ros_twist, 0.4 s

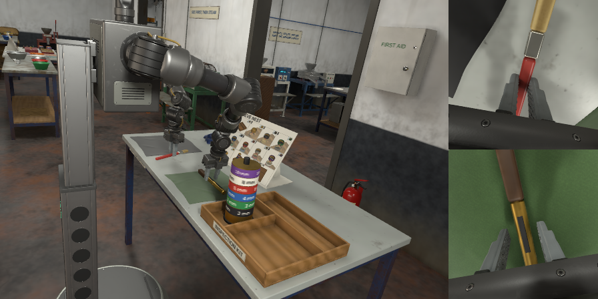R 451 9 29, -2 22 -97, 100 6 0, 40. L 362 301 41, 0 0 -100, 40 -92 0, 15. Base. Camera -175 -1183 654, 47 82 -34, 88 -45 12

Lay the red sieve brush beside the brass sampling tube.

right_twist: {linear: {x: 0.010, y: -0.023, z: 0.079}, angular: {x: -0.02, y: 0.00, z: 0.00}}
right_gripper: {position: 0.040}
left_twist: {linear: {x: 0.039, y: -0.094, z: 0.088}, angular: {x: 0.01, y: -0.01, z: 0.39}}
left_gripper: {position: 0.000}
cmd_vel: {linear: {x: 0.000, y: 0.000}, angular: {z: 0.000}}
